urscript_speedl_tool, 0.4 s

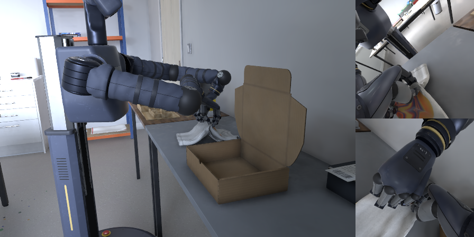R 135 345 1216, 0 100 -1, 96 1 27, 0, tips 16 47 120, 19 61 126, 5 60 126, -13 53 122, -27 55 109. L 109 346 1305, 0 100 0, 96 0 28, 2, tips 13 -43 122, 20 -60 125, 3 -59 125, -12 -54 122, -27 -55 109. Base. Camera 433, -1 25 97, 100 4 0

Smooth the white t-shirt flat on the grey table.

speedl(in_tool([0.001, 0.000, -0.063, 0.00, 0.00, 0.00]), a=5) # right
rq_move(253) # right
set_thumb([0.000, 0.000, 0.000]) # right
set_index([0.000, 0.000, 0.000]) # right
set_middle([0.000, 0.000, 0.000]) # right
set_ring([0.000, 0.000, 0.000]) # right
set_little([0.000, 0.000, 0.000]) # right
speedl(in_tool([0.000, 0.001, -0.063, 0.00, 0.00, 0.00]), a=5) # left
rq_move(255) # left
set_thumb([0.000, 0.000, 0.000]) # left
set_index([0.000, 0.000, 0.000]) # left
set_middle([0.000, 0.000, 0.000]) # left
set_ring([0.000, 0.000, 0.000]) # left
set_little([0.000, 0.000, 0.000]) # left
set_base([0.000, 0.000, 0.000])
